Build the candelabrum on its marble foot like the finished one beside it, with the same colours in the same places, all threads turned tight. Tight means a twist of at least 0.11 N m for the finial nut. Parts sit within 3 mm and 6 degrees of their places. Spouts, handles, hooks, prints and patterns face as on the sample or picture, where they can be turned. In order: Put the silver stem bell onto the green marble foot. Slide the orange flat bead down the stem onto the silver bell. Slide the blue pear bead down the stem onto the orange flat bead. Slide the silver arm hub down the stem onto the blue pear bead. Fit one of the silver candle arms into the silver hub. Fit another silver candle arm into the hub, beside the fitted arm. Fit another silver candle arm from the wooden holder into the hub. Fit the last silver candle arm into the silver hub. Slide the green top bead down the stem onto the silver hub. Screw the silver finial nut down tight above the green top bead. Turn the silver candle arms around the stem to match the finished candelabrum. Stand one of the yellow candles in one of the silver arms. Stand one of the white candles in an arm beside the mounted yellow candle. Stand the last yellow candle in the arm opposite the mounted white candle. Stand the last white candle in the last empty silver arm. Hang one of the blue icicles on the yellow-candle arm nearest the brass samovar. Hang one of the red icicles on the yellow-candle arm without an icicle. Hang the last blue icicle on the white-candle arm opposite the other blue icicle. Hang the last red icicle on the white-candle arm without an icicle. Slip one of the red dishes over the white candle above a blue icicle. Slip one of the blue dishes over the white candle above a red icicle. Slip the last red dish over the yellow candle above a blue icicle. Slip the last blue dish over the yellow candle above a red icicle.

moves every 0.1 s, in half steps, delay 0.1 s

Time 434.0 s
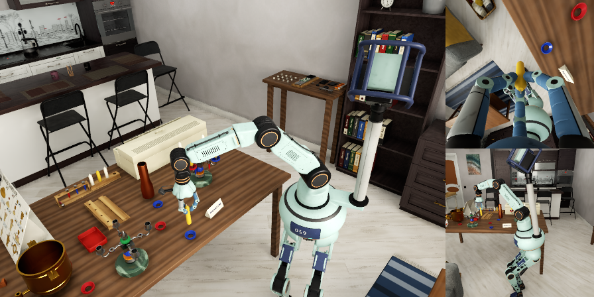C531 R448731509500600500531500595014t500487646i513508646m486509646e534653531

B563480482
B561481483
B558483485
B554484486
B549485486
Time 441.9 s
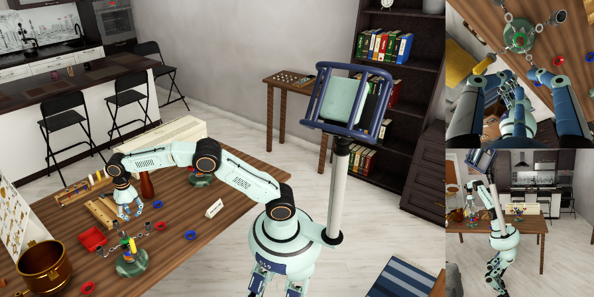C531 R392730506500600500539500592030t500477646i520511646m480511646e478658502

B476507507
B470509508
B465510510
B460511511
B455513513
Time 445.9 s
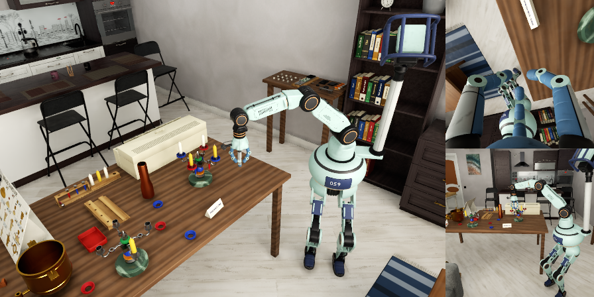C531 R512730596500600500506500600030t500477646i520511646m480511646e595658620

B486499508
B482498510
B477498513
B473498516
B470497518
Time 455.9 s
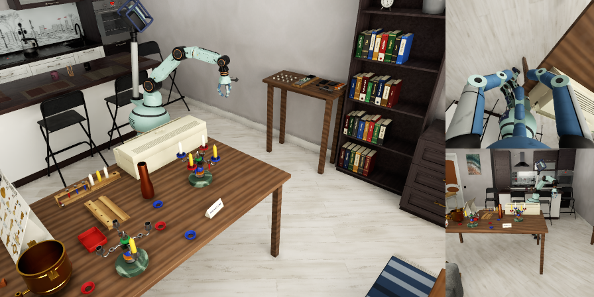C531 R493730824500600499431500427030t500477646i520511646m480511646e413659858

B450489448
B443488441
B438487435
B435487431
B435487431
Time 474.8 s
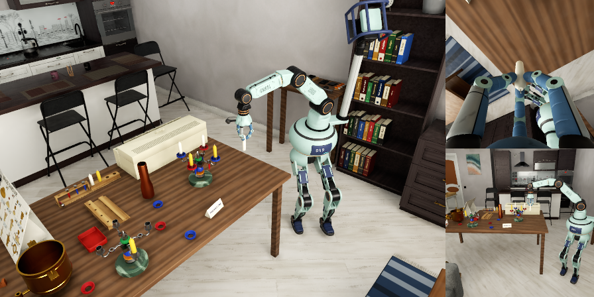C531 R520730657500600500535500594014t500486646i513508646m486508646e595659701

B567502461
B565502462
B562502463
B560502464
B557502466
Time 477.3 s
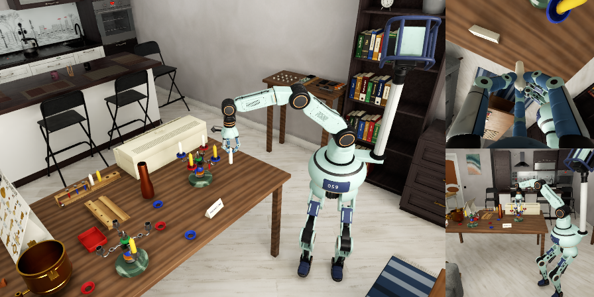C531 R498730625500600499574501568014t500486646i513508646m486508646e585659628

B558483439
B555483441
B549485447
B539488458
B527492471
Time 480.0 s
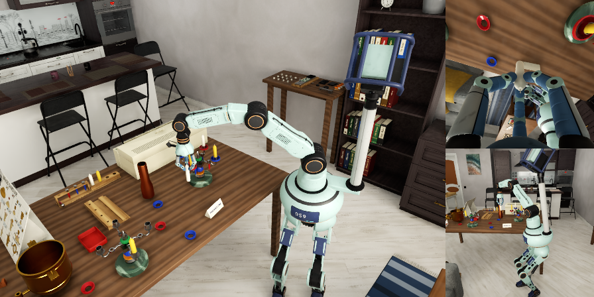C531 R441730584500600500580501559014t500486646i513508646m486508646e526659577

B561477529
B559479528
Rt499510495i484492491m517492490 B554480526
B548482523
B541484520
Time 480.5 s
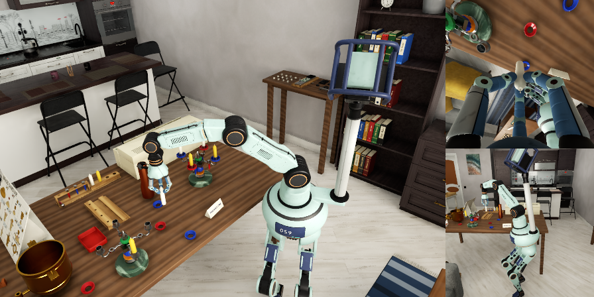C531 R416731542500600500574500568014t500486646i513508646m486508646e503659544

B533487517
B525490513
B516494508
hold
hold
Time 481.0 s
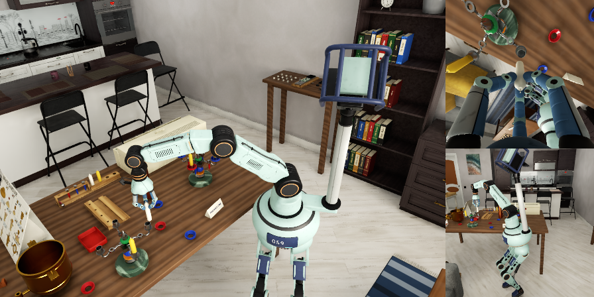C531 R406731519500600500570500572014t500486646i513508646m486508646e492659526

hold
hold
hold
hold
hold
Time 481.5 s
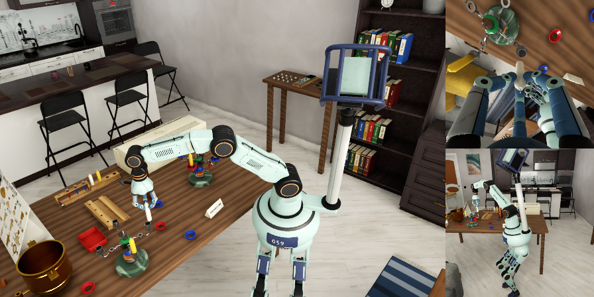C531 R406731519500600500570500572014t500486646i513508646m486508646e492659526

R499504503500506500500
R498508504502512499500
R496508505502514499500
R497506502502512499500
hold
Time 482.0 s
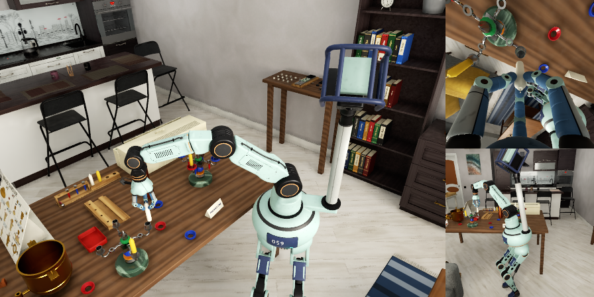C531 R406732520500600500574499567014t500486646i513508646m486508646e491660526

R500502500500502500500
hold
hold
R491510508498500504500t499513494i480491489m519490489
R484522515495500508500t499517490i475488483m525487483
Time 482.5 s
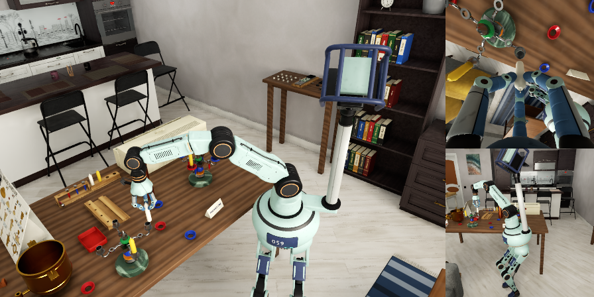C531 R405732520500600500576500565014t500486646i513508646m486508646e491660526

R485528514497500507500t499518490i474488483
R493526507t499518490m526486482
R497522502t499517490
R498520501t499517490
R500522500t499517490
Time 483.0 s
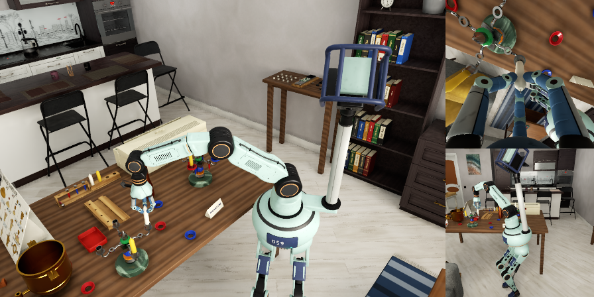C531 R402739523497600499576503564013t500486645i513508646m486508646e490661528

R499522498
R499526498
R497528499
R499526498
R499524498
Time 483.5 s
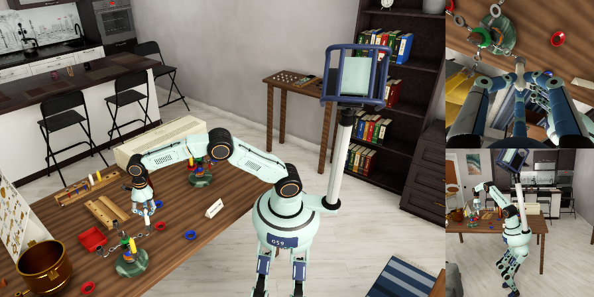C531 R402744522497600499576503564013t500487645i513508646m487508645e489662527

R499522498
R500522500
R500518500
hold
hold
R498504501
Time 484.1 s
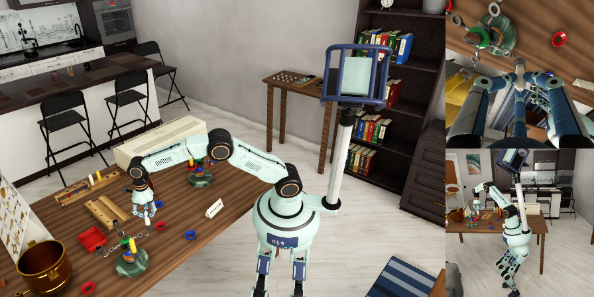C531 R402746522496600499576504564013t500487645i513508646m487508645e488663527

R500494500t499513493i480490488m520490488
R500494500t500505498i493496497m507496497
Rt500499500i501501500m499500500
Rt500497500i502502500m498501500
Rt500498499
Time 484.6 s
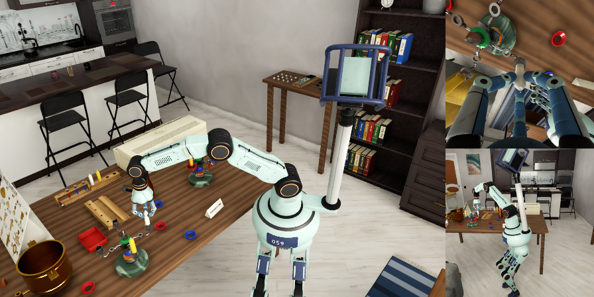C531 R402745522497600499576503564017t500484646i514508646m485508646e488663527

hold
hold
hold
R500484500
R500466500
R501442502
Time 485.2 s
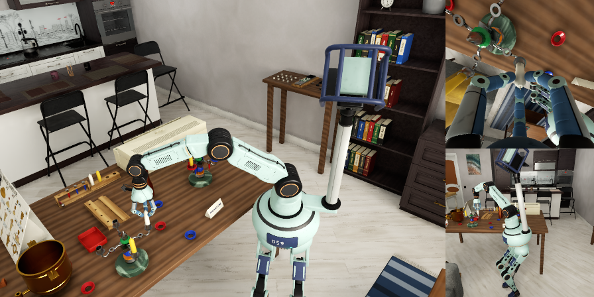C531 R402742522497600499576503564019t500483645i515510646m484509646e489662527

R503428501t500497501i503501500m498501500
R506426501501494497500t500496501i504502500m497502500
R507434500501490494500t500495501
R506450501501490494500m498502501
R503468501502492496500t500498501
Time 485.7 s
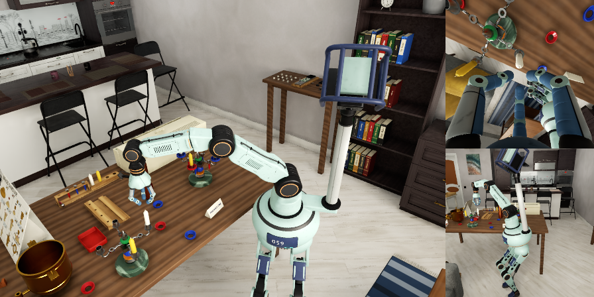C531 R403724523499600499573502568027t500479646i519511646m481511646e491660528

R503484501m499501501
Ri501500500
hold
hold
B498501499
B491504496
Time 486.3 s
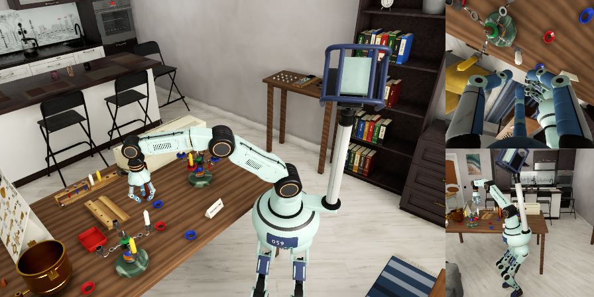C531 R404721523500600500571500570029t500477647i520512646m480512647e491660529

B482508491
B472512486
B464515482
B456519479
B450522475
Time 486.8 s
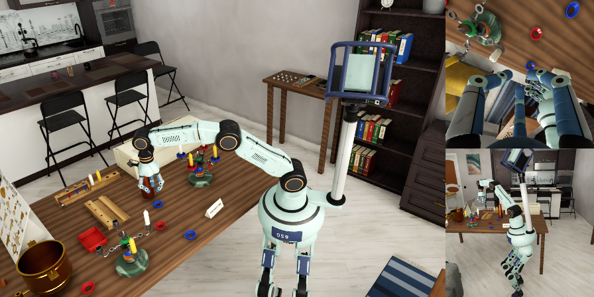C531 R413721541500600500575500567030t500477647i520512646m480512647e498660540

B445524472
B441526471
B438528469
B437528468
B438528469
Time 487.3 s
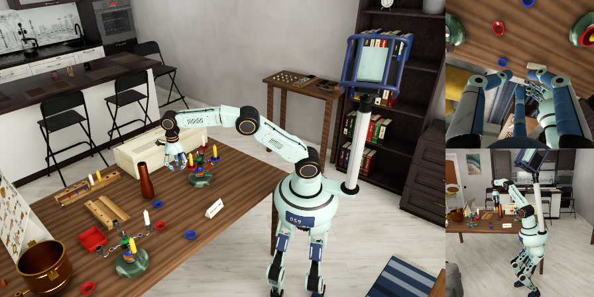C531 R436721583500600500581500558030t500477647i520512646m480512647e520660572

B440527470
B443526471
R499500498 B448523474
B454520477
B461517480
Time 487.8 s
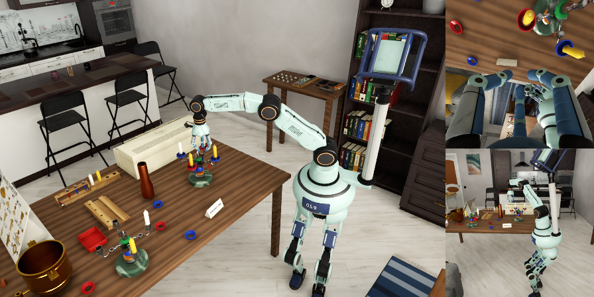C531 R465721622500600500587500549030t500477647i520512646m480512647e547660603

B468514484
B476510489
B486506493
B493502498
B491502509
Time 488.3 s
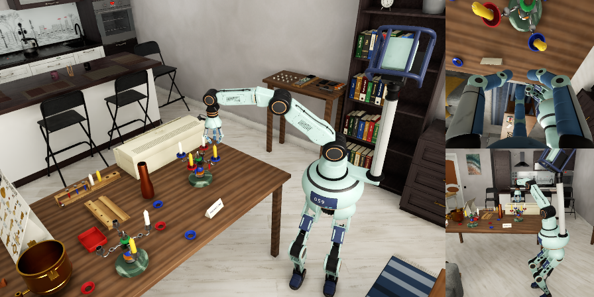C531 R478721638500600500589500545030t500477647i520512646m480512647e562660616

B479504523
B464507538
B452509549
B445511557
B441511561
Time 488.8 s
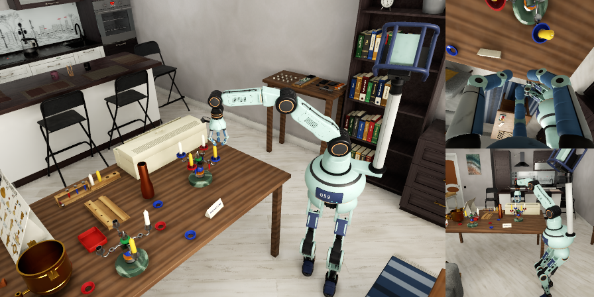C531 R486721632500600500583500556030t500477647i520512646m480512647e570660620

B441511561
B446510555
B456508546
B469506533
B483503519
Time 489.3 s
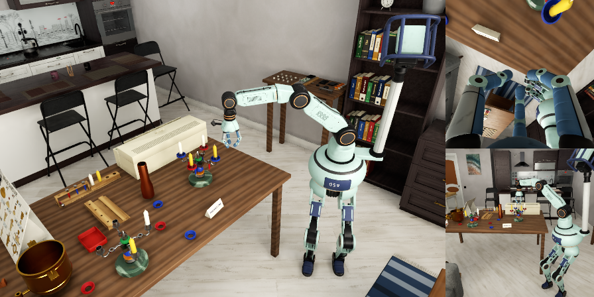C531 R501721625500600500570500571030t500477647i520512646m480512647e586660631

hold
hold
hold
hold
hold
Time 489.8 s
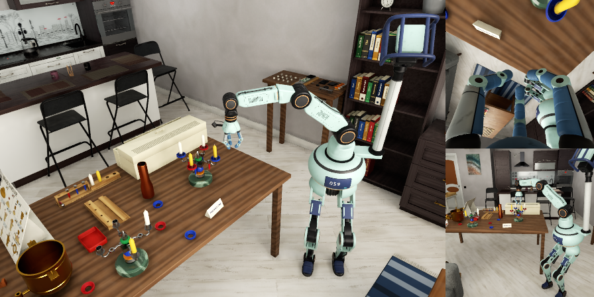C531 R502721623500600500569500573030t500477647i520512646m480512647e588660632

hold
hold
hold
B498500501
B495499503
B491499506
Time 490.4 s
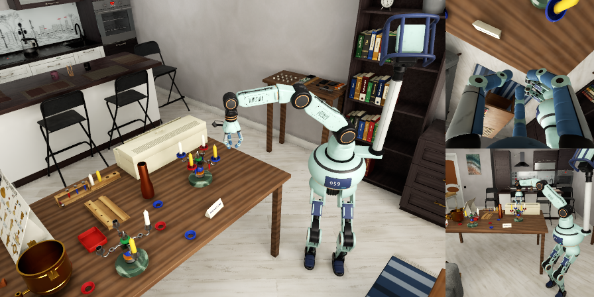C531 R502721623500600500569500573030t500477647i520512646m480512647e588660633

B486499508
B481499510
B477498513
B474497516
B470497518
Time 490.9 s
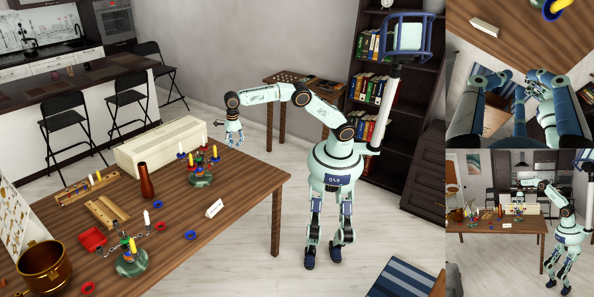C531 R504721627500600500566500575030t500477647i520512646m480512647e590660639

B466497520
B462496522
B459496524
B455495527
B452495529
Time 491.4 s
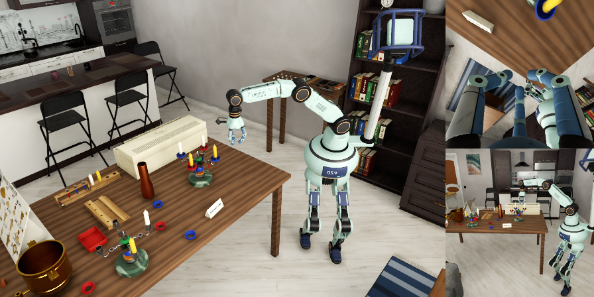C531 R508721635500600500559500581030t500477647i520512646m480512647e592660653

B449495530
B446494531
B443493534
B440493536
B437493537
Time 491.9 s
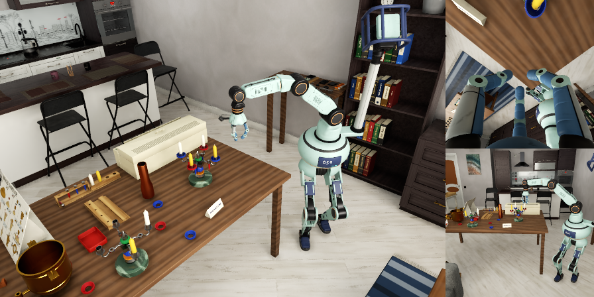C531 R512721646500600500549500587030t500477647i520512646m480512647e593660673

B435493538
B433492540
B431492541
B430492541
B428491542
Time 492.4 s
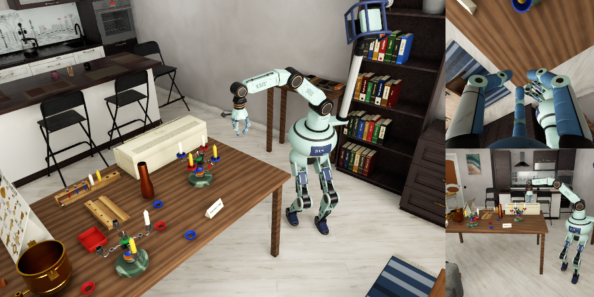C531 R515721661500600500536500593030t500477647i520512646m480512647e591660700

B428491543
B426491544
B425491544
B425491544
B425491544
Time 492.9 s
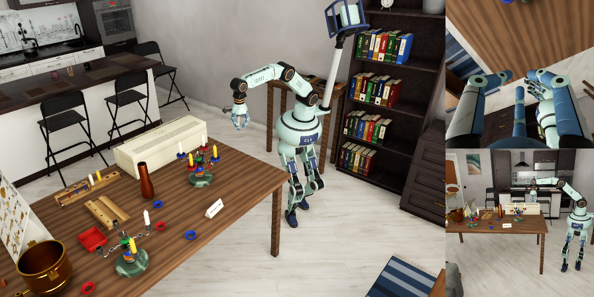C531 R515721678500600500520500598030t500477647i520512646m480512647e585660728

B425491545
B425491545
B425491544
B426491543
B428491543
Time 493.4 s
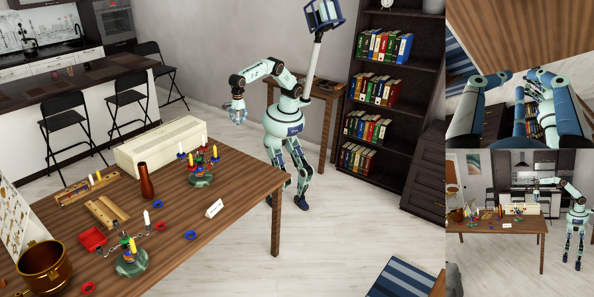C531 R513721695500600500503500600030t500477647i520512646m480512647e573660756

B428492543
B429492542
B431492540
B433492540
B435492538
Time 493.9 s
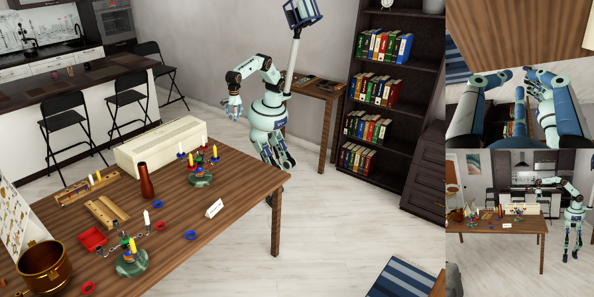C531 R508721712500600500486500599030t500477647i520512646m480512647e555660785

B437493537
B439493536
B442494534
B445494533
B448494531
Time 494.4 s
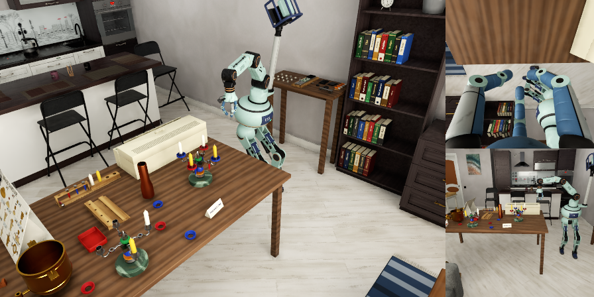C531 R503721724500600500474500597030t500477647i520512646m480512647e542660800

B452495529
B454495527
B458496525
B461496523
B465497521
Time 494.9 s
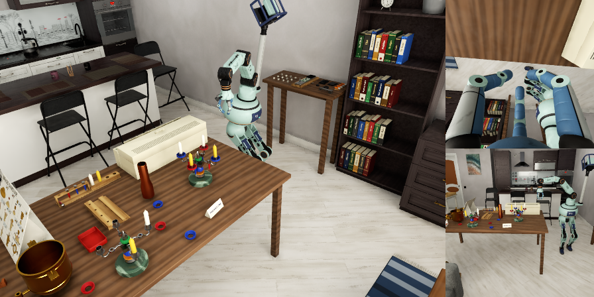C531 R497721732500600500464500593030t500477647i520512646m480512647e528660813

B468497518
B472497516
B477498514
B481498511
B485499509
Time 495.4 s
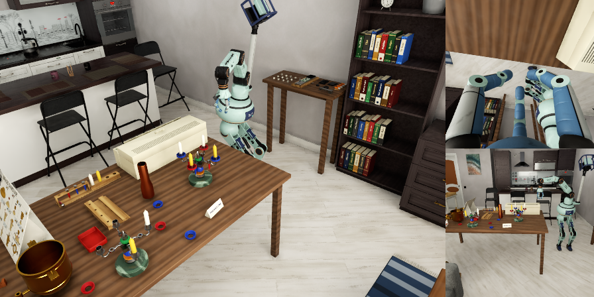C531 R493721738500600500458500591030t500477647i520512646m480512647e518660820

B489499506
B493500504
hold
hold
hold
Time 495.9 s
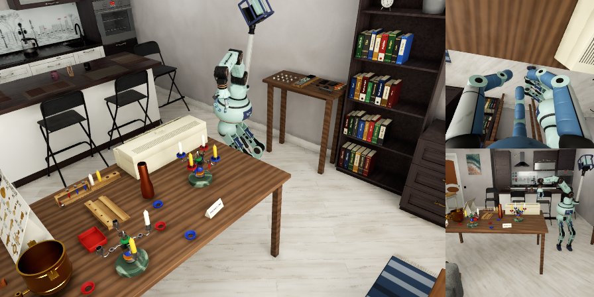C531 R492721739500600500457500590030t500477647i520512646m480512647e515660823

hold
hold
hold
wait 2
B497500503
B491500508
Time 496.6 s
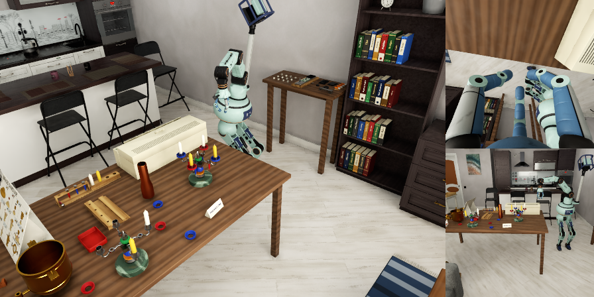C531 R492721739500600500457500590030t500477647i520512646m480512647e515660823

B485500515
B479501521
B472501527
B466500533
B461500538
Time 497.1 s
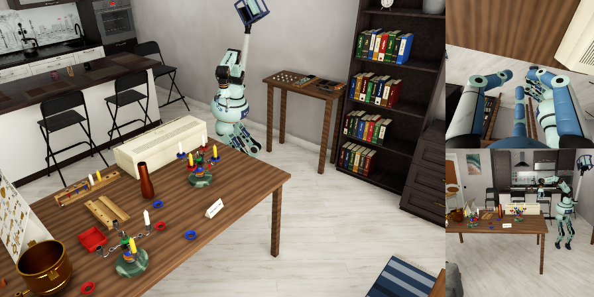C531 R495721742500600500451500587030t500477647i520512646m480512647e511660827

B457500543
B451500549
B446500553
B442499558
B438499561
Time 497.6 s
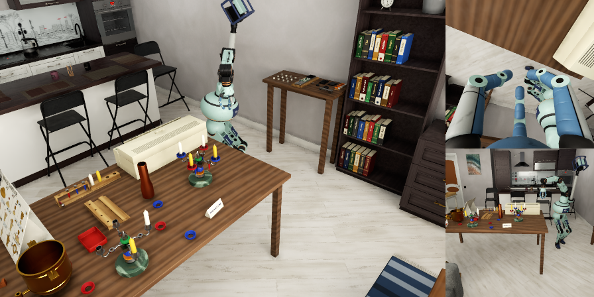C531 R499721750500600500437500578030t500477647i520512646m480512647e501660837

B435499564
B432498567
B431498568
B428498571
B428498571
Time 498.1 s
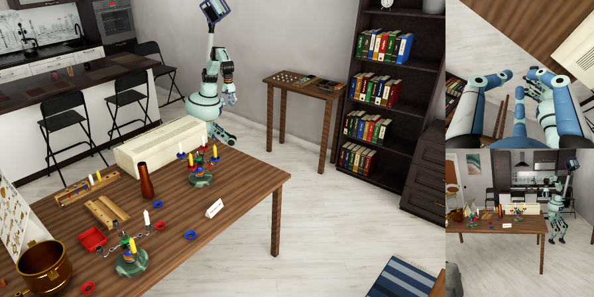C531 R502721764500600500420500560030t500477647i520512646m480512647e483660848

B427498573
B426498574
B427498573
B427498572
B428498571
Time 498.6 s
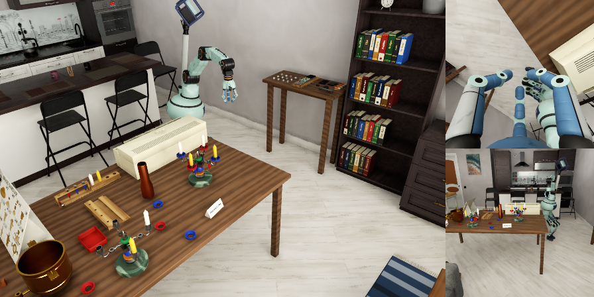C531 R501721780500600500406500534030t500477647i520512646m480512647e456660856

B431498567
B433498566
B437499563
B440499560
B444499556
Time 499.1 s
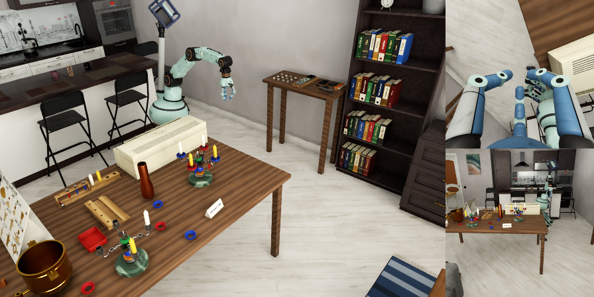C531 R497721792500600500401500511030t500477647i520512646m480512647e439660856

B448500552
B452500547
B457500542
B463500536
B469501531
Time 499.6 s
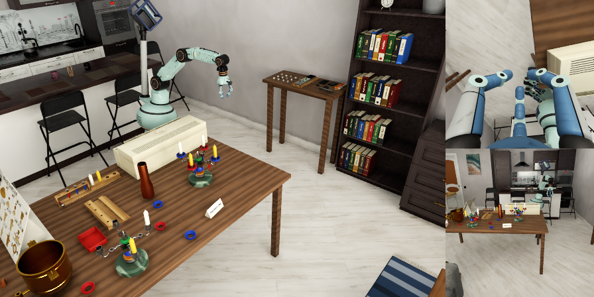C531 R492721802500600500400500491030t500477647i520512646m480512647e421660852

B475501525
B481500519
B487500513
B493500507
B496500500
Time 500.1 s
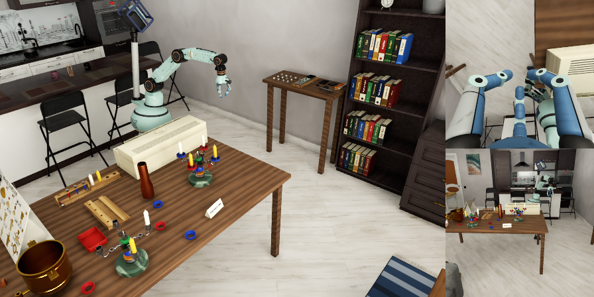C531 R489721805500600500401500484030t500477647i520512646m480512647e416660850

B491498490
B480495478
B469492467
B459491457
B451490449
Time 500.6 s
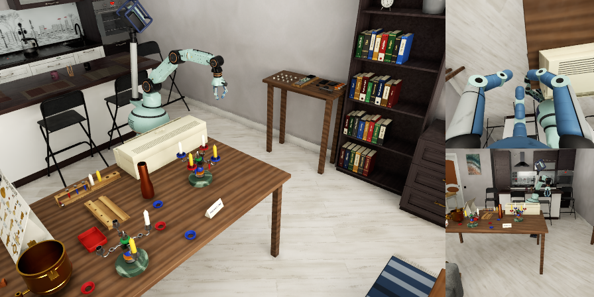C531 R480721792500600500401500489030t500477647i520512646m480512647e409660840

B444488442
B439487437
B436487433
B434487431
B434487430
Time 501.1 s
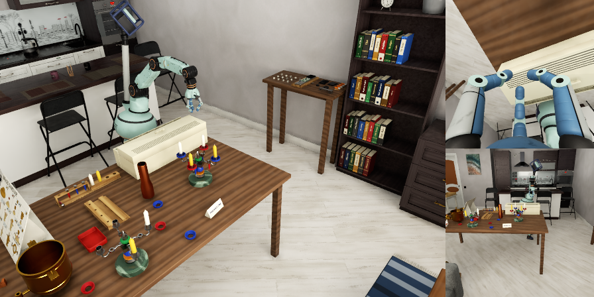C531 R436722743500600500401500511030t500477647i520512646m480512647e377660806

B437488433
B441488438
B446489443
B454490451
B462491460
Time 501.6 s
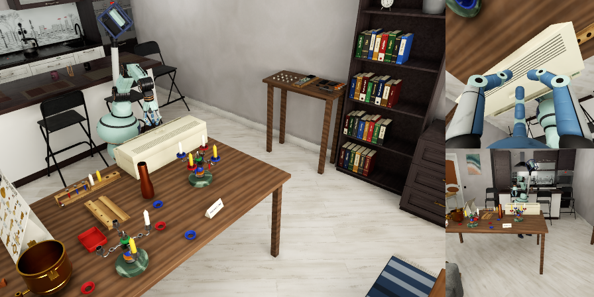C531 R371721700500600500407500537030t500477647i520512646m480512647e329660775

B471493469
B482496480
B492498491
hold
hold
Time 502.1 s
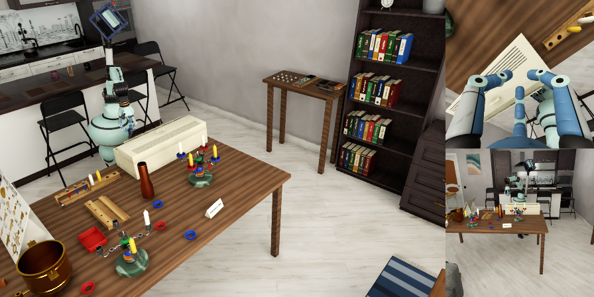C531 R349721690500600500411500545030t500477647i520512646m480512647e316660770

hold
hold
R481514493500504500500
R464532485500508500500
R443552477500510500500
